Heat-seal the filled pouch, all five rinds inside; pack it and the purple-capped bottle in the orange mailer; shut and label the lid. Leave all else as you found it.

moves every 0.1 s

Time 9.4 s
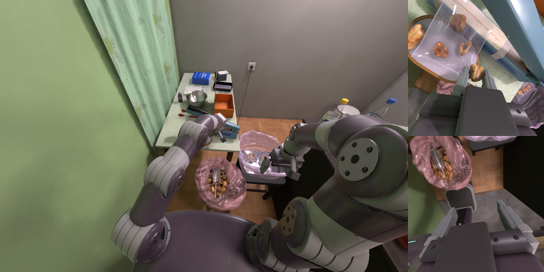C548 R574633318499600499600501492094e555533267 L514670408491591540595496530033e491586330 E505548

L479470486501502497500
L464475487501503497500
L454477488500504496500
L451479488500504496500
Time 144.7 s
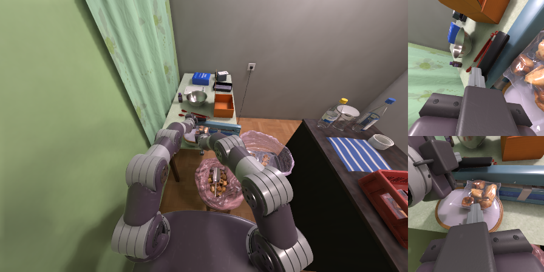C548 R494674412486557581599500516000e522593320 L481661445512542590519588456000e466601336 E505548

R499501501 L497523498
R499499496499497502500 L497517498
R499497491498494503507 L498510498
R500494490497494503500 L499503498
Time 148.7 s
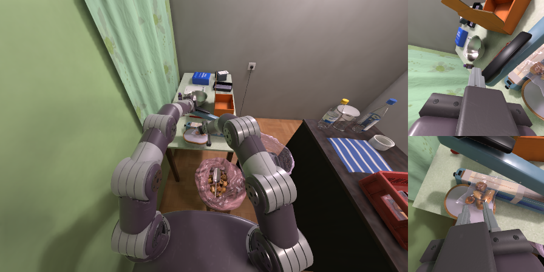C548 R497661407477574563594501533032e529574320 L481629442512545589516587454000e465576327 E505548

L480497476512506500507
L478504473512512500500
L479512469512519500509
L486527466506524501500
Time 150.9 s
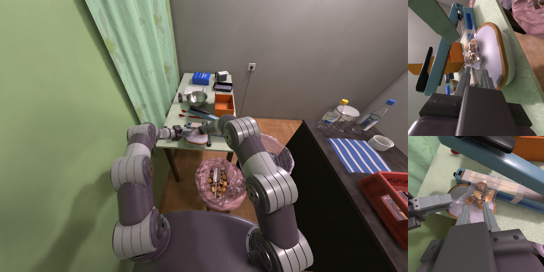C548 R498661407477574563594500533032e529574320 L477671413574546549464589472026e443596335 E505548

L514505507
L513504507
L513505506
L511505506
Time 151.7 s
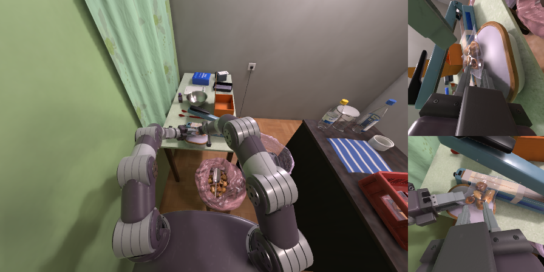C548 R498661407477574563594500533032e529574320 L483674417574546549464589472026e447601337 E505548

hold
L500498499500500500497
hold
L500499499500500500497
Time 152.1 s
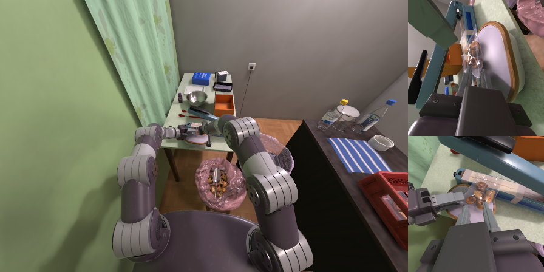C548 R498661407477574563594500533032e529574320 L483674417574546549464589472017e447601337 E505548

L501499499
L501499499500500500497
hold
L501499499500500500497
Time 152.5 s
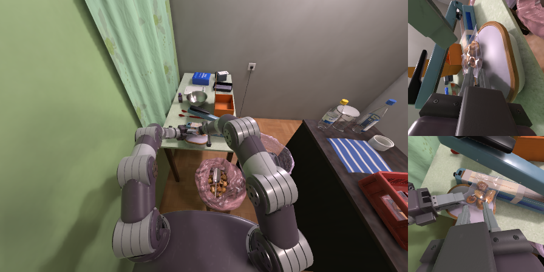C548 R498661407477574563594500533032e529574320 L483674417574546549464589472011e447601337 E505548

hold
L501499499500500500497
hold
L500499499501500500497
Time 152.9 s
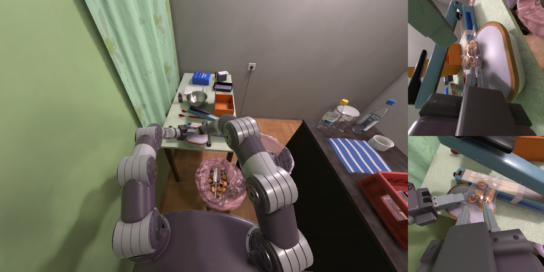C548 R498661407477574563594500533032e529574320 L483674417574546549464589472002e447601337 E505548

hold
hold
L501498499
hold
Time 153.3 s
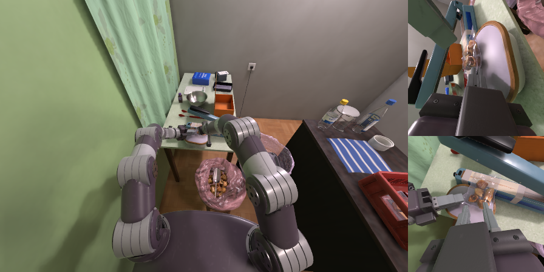C548 R498661407477574563594500533032e529574320 L483674417574545549464589472002e447601337 E505548

hold
hold
hold
R513488485502503502500 L500495496
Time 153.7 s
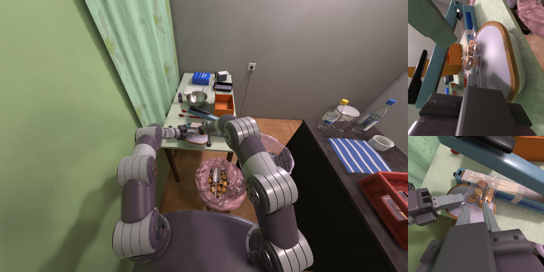C548 R498661407478574563594501533032e529574320 L483674417574545549464589472002e447601337 E505548

R526478471505506504500 L500491494
R533473463506507505500 L500487492
R534475463505507504504 L500487492500500501500
R536477466504507503500 L499485493499500502500
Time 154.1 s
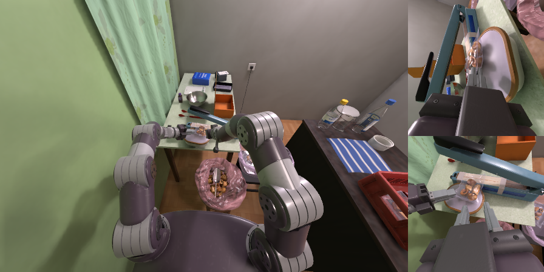C548 R511650393480567571597504524036e535561309 L482669414574546549463589472002e446596336 E505548

R538480468503507502505 L499481494498500502500
R541481468502507501500 L499476493498500503500
R541481468502507500504 L499474492497500504500
R542482467502507499500 L498472493497501505500
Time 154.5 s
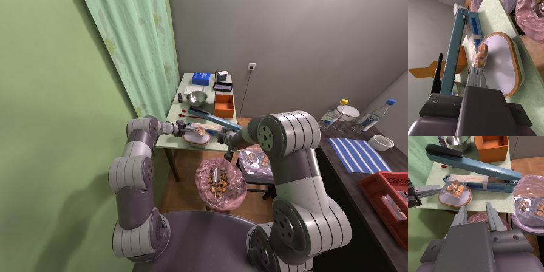C548 R528643380486564575599505514045e543551297 L482660412572551548460586469002e447586333 E505548

R543482467503508499504 L498472493497501505500
R543482468502509499500 L499472494497500504500
R543481468502509498504 L499472494498500504500
R543482468502510498500 L499472495498500503500
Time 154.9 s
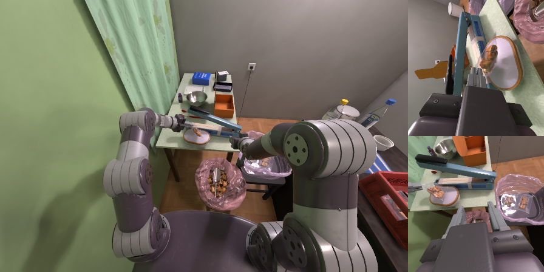C548 R545635367496562579600503503053e549544284 L481648409568557546454582466002e448575329 E505548

R544482467503510497505 L499471496498500503500
R544482467502511497500 L500472496498500502500
R544482467502512497504e504487467 L500471496499500502500e501491495
R544482467502512496500 L500472496499501502500
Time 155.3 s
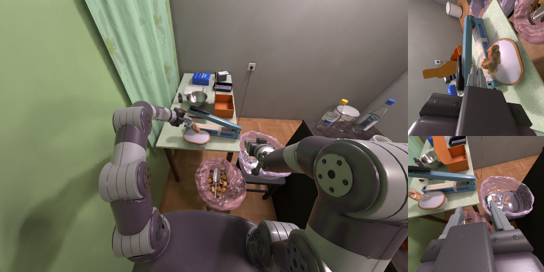C548 R560629355508559580599501490062e552539269 L480638408567560544452580464002e449567325 E505548

R541483469501512496500 L500473496499500502500
R527488480500508497500 L500483497499500502500
R511495491 L500492498
R503499499500501499500
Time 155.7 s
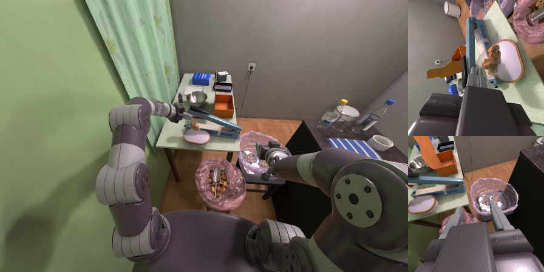C548 R571625347518558579598497480062e552537260 L480631408565562544450578463002e450564322 E505548

L500500500
hold
hold
hold
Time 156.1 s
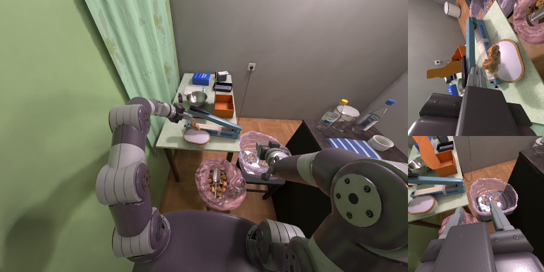C548 R572625347519558579598497479062e552537260 L480631408565562543450578463002e450564322 E505548

R501499498
R501498497 L500499498
hold
hold
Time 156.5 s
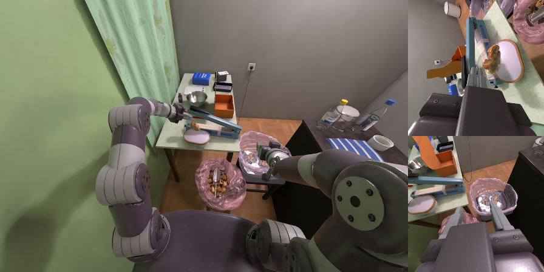C548 R572624347519558579598497479062e551537259 L480631407565562543450578463002e450563322 E505548

hold
hold
L507497484500502500500
L513496468500503500500
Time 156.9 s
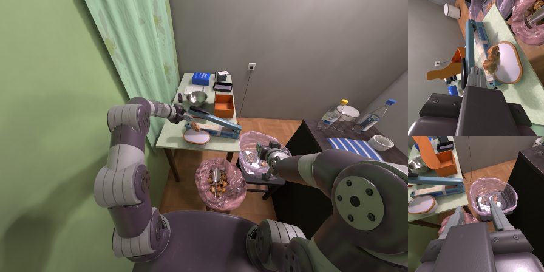C548 R572625347519558579598497479062e552537259 L482631403566562542450579464002e450562320 E505548

L517494459500504500500
L518495458500504500500
L517496460499505500500
L517496460499505500500
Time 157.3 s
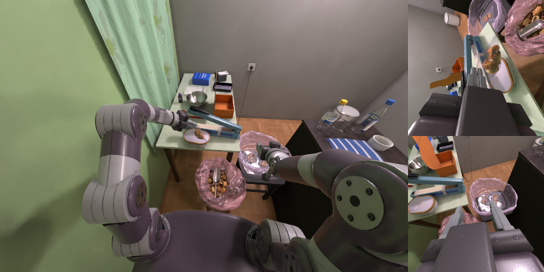C548 R572625347519558579598497479062e551537259 L489630387568562539448579467002e453555310 E505548

L517495460499505500500
L517495459500504500500
Re500500499 L518495459500505500500e506485477
L518495459500505500500
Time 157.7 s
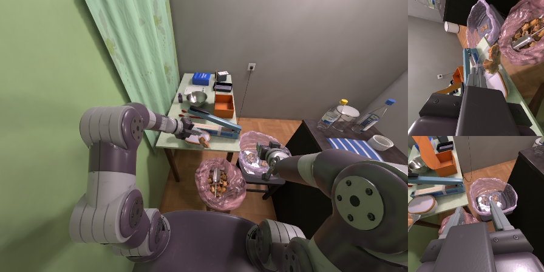C548 R572624347519558579598497479062e551537259 L496628371570562535446579470002e456548299 E505548

L517495460499505500500
L516496462499504500500
L510497475499503500500
hold
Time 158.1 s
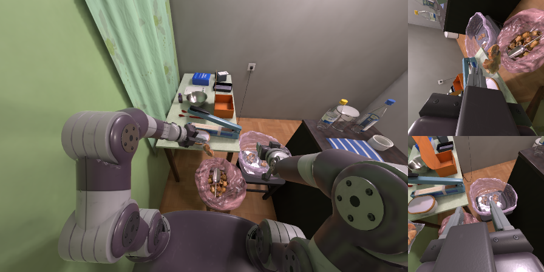C548 R572624347519558579598497479062e551537259 L502627359572562532445578472002e458544290 E505548

hold
L500500500
hold
hold
B500500499
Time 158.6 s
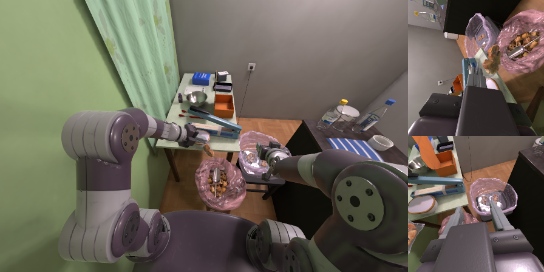C548 R572624347519558579598497479062e551537259 L502627359572562531444578472002e458544290 E505548

B500498495
B499496489
B498493481
B497490473
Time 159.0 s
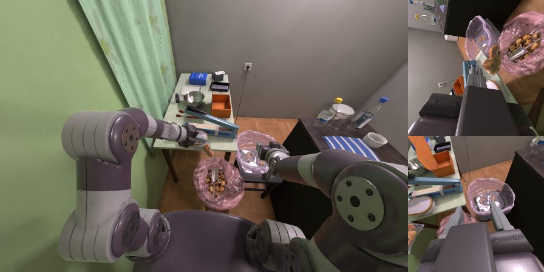C548 R572624347519558579598496479062e552537259 L502627359572562531445578472002e458544290 E505548

B496486465
B495484458
B494482452
B494480446
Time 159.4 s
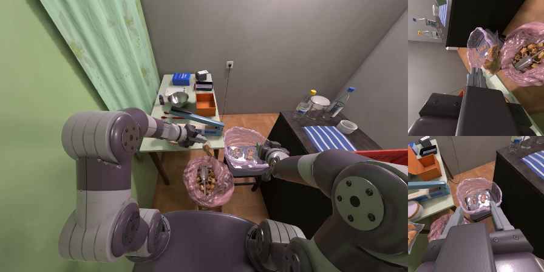C548 R572625347519558579598497479062e551537259 L502627359572562531444578472002e458544290 E505548

B493477440
B492476434
B491474429
B491472425
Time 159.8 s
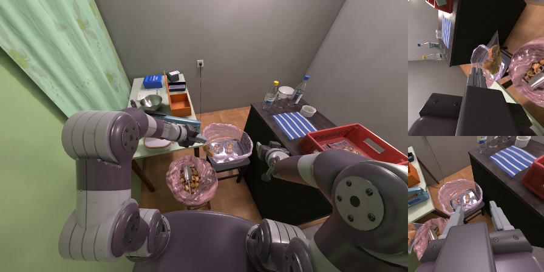C548 R572625347519558579598497479062e552537259 L502627359572562531444578472002e458544290 E505548

B490471422
B490470419
B489469415
B488467412
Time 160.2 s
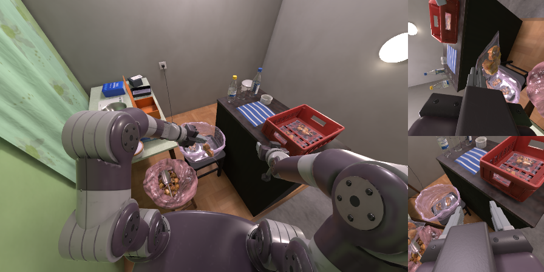C548 R573624347519557580598496479062e554537261 L503626359572562531445579472002e461544292 E505548

B488467413
L503501502500500500500 B489467413
B489468413
B489469414
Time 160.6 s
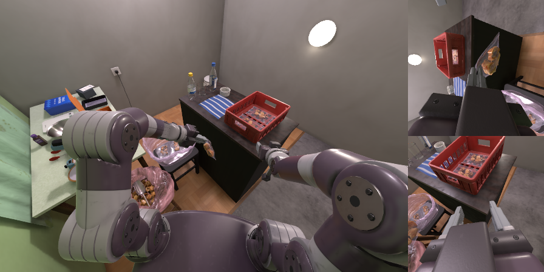C548 R572625347519558579598497479062e551537259 L502627359572562531444578472002e457544290 E505548

B489469415
B490469417
B490471421
B490472423
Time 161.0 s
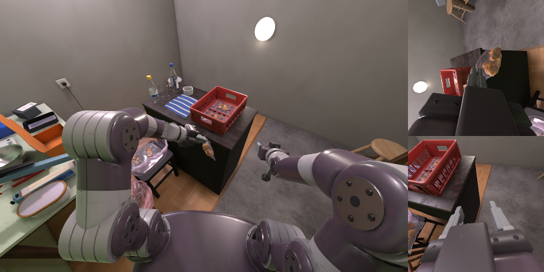C548 R572625347519558579598497479062e551537259 L502627359572562531445578472002e457544290 E505548

B491474428
B492475433
B492476438
B493478443
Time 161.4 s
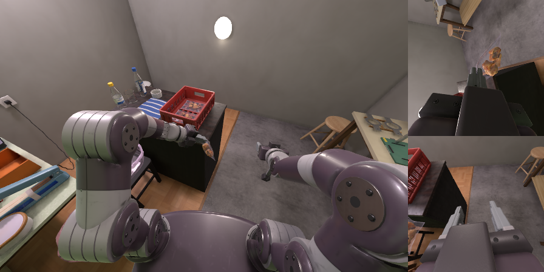C548 R571624348519557580598497479062e550537261 L501626360572562531444578472002e456545292 E505548

B495481450
B496484457
B496487464
B496490470
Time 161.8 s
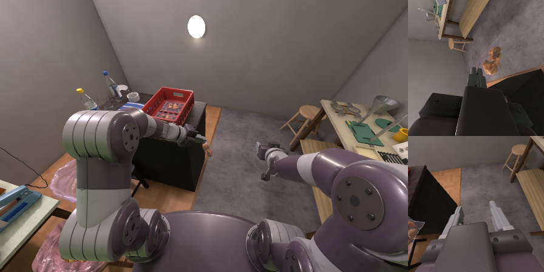C548 R571625347519558579598497479062e551537259 L501627359572562531445578472002e457544290 E505548

B497492478
B499494486
B500497493
hold
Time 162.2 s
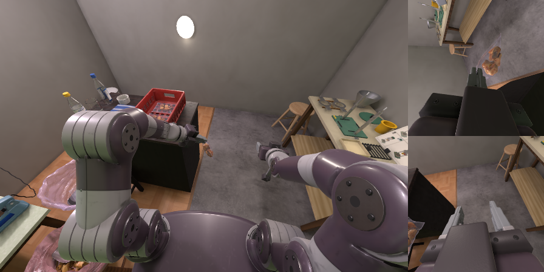C548 R572624347519558579598497479062e551537260 L502627359572562531444578472002e457544291 E505548

hold
hold
hold
L500499499
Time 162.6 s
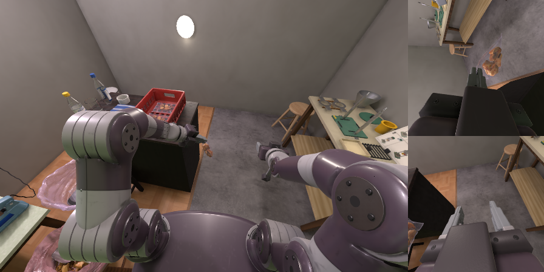C548 R572624347519558579598497479062e552537259 L502627359572562531445578472002e458544290 E505548

hold
hold
hold
B505497499
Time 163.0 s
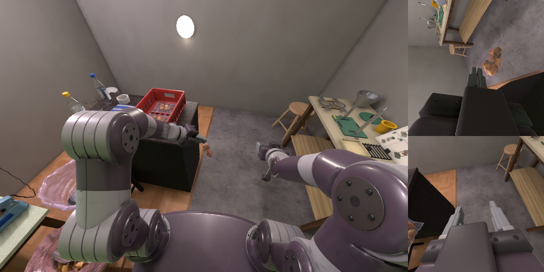C548 R572624347519558579598497479062e551537259 L502627359572562531445578472002e458544290 E505548

B516492496
B530484493
B541478491
B549474489
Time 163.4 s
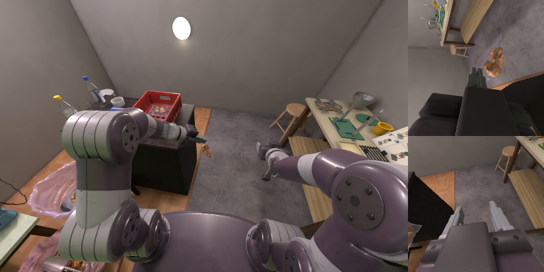C548 R572624348519557580598496479062e553537261 L502626360572562531445579472002e459544292 E505548

B551473488
B547475489
B538479491
B525486494
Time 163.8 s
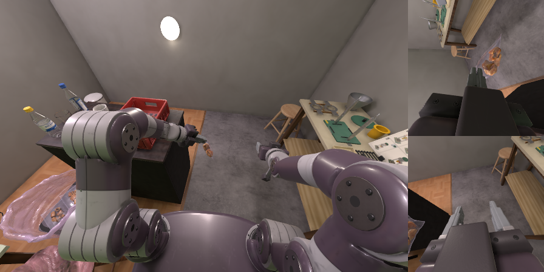C548 R572625346519558579598497479062e551537258 L502627358572562531444578472002e457544289 E505548

B511494498
hold
B500500500
B502499499
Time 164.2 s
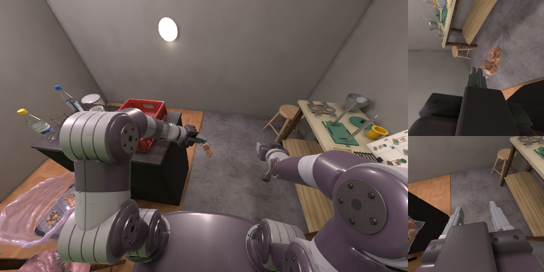C548 R572624347519557580598497479062e552537259 L502626359572562531445579472002e458544290 E505548

B503498499
B504498499
B505497499
B506497499
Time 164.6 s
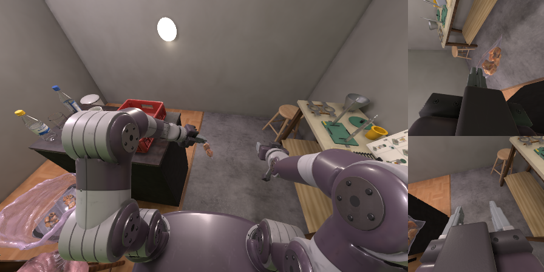C548 R572625347519558579598497479062e551537259 L502627359572562531445578472002e458544290 E505548

B507497498
B508496498
B508495498
B508495498
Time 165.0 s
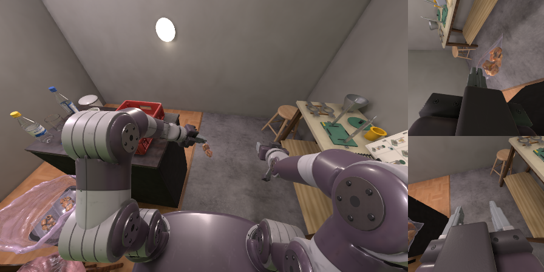C548 R572624347519558579598497479062e552537259 L502627359572562531445578472002e458544290 E505548

B509496498
B510496498
B510495498
B509494498
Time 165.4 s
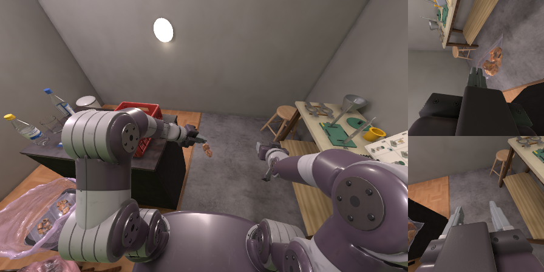C548 R572624347519558579598497479062e552537259 L502627359572562531445578472002e458544290 E505548

B509495498
B510495498
B510495498
B510495498
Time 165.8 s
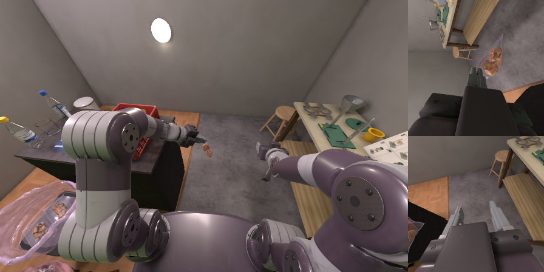C548 R572624347519558579598497479062e552537259 L502627359572562531445578472002e458544290 E505548

B509495497
B509495498
B509495498
B508496498
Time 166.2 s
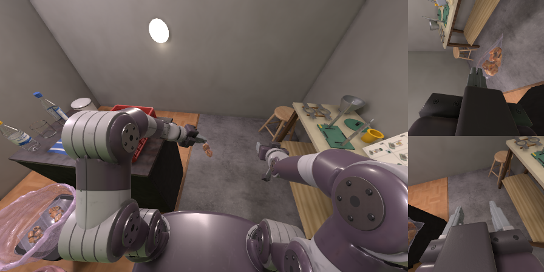C548 R572624347519558579598497479062e551537259 L502627359572562531445578472002e458544290 E505548

B507496498
B506497499
B506497499
B505497499
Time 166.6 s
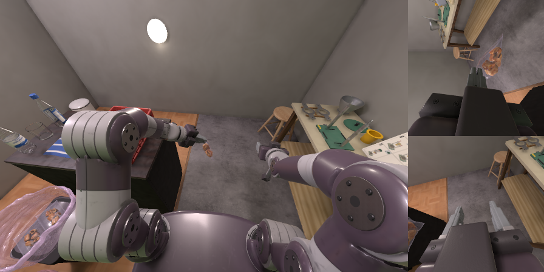C548 R572624347519558579598497479062e551537259 L502627359572562531445578472002e458544290 E505548

B505497499
hold
B502499499
hold
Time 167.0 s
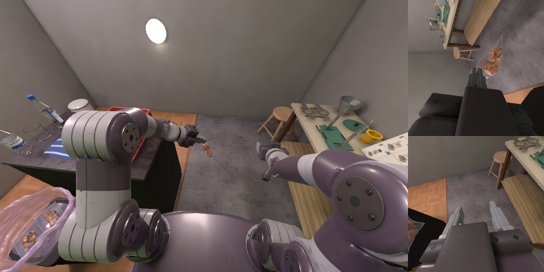C548 R572625347519558579598497479062e551537259 L502627359572562531445578472002e458544290 E505548

hold
B501500500
hold
hold
